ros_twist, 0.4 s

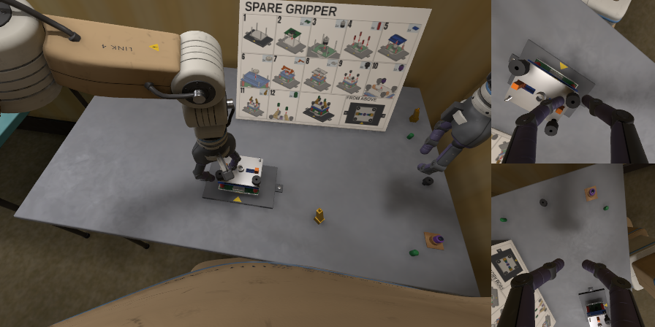R 303 -394 217, 0 0 -100, -85 52 0, 27, tips 0 -22 145, 0 22 146. L 358 34 110, 0 0 -100, -38 93 1, 27, tips 0 22 146, 0 -22 147. Base. Head -5 60. Camera 86 -8 624, 50 -4 -87, -8 -100 0

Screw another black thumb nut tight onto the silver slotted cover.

right_twist: {linear: {x: 0.000, y: 0.000, z: 0.000}, angular: {x: 0.00, y: 0.00, z: 0.00}}
right_gripper: {position: 0.027}
right_thumb: {thumb_x: 0.000, thumb_y: 0.000, thumb_z: 0.000}
right_index: {index_x: 0.000, index_y: 0.000, index_z: 0.000}
left_twist: {linear: {x: 0.000, y: 0.000, z: 0.001}, angular: {x: 0.01, y: -0.01, z: 2.04}}
left_gripper: {position: 0.004}
left_thumb: {thumb_x: 0.000, thumb_y: -0.015, thumb_z: 0.000}
left_index: {index_x: 0.000, index_y: 0.011, index_z: 0.000}
cmd_vel: {linear: {x: 0.000, y: 0.000}, angular: {z: 0.000}}
head: {pan: 0.00, tilt: 0.00}
